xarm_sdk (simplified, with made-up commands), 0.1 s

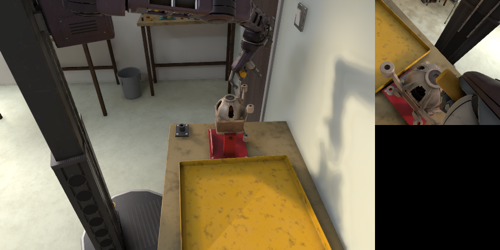R 546 -97 274, 33 -18 -93, -92 15 -35, 55, tips 11 -11 103, 18 35 55, 3 80 105, -7 30 52, -16 27 51. Base. Camera 53 -822 767, 26 74 -62, 93 -36 -4
arm.set_servo_cartesian([545.9, -97.3, 274.3, -159.2, -6.6, -102.0])
arm.set_gripper_position(584)
arm.move_thumb(11.4, -10.5, 103.0)
arm.move_index(18.0, 34.6, 54.8)
arm.move_middle(3.4, 80.4, 105.4)
arm.move_ring(-7.5, 29.5, 51.6)
arm.move_little(-16.2, 27.2, 50.7)
base.move(0.0, 0.0, 0.0)

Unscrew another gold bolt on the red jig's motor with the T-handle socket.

arm.set_servo_cartesian([534.7, -104.5, 275.0, -159.1, -6.7, -131.0])
arm.set_gripper_position(598)
arm.move_thumb(11.5, -10.3, 102.7)
arm.move_index(18.3, 37.1, 51.8)
arm.move_middle(4.1, 80.5, 105.4)
arm.move_ring(-7.4, 32.6, 49.4)
arm.move_little(-15.2, 27.3, 49.8)
base.move(0.0, 0.2, 0.0)
